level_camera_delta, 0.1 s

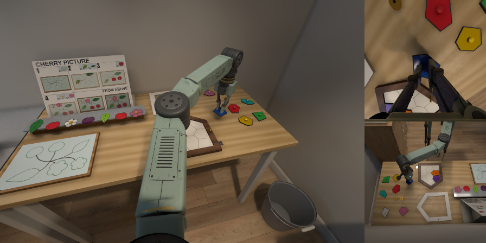R 195 457 624, 0 100 1, 81 1 -59, 13. Base. Camera 530, 0 66 75, 100 0 0

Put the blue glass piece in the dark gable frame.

R465495491499529500495 B500500500
